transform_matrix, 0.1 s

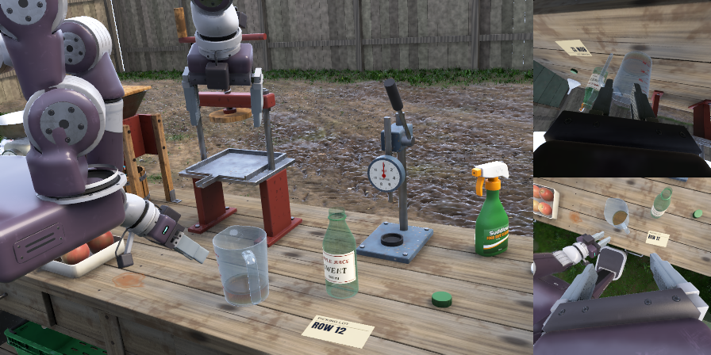R 293 -291 468, 26 25 -93, 46 -88 -11, 94. L 333 -133 164, 58 -34 -74, 34 93 -16, 33. Camera -445 -890 678, 77 55 -32, 55 -83 -11
right matrix: 0.849 0.461 0.260 0.293 0.402 -0.881 0.250 -0.291 0.344 -0.108 -0.933 0.468; gripper: 0.094
left matrix: -0.744 0.335 0.578 0.333 0.158 0.929 -0.335 -0.133 -0.649 -0.158 -0.744 0.164; gripper: 0.033

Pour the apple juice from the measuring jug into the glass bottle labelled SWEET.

right matrix: 0.848 0.461 0.260 0.293 0.402 -0.881 0.250 -0.291 0.344 -0.107 -0.933 0.468
left matrix: -0.603 0.503 0.618 0.333 0.268 0.858 -0.437 -0.155 -0.751 -0.098 -0.653 0.146
